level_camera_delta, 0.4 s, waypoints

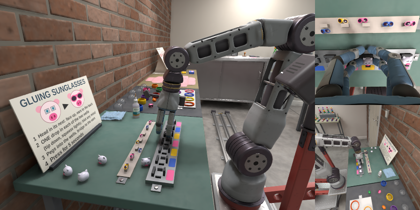R 27 300 601, -12 99 2, 17 0 99, 5, tips 18 -13 144, 18 8 143, -18 20 147, -18 -19 146. Camera 332, 0 32 95, 100 -1 0

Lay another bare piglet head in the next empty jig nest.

R498496500498501494499t500499500i500500499m500490497r500510496
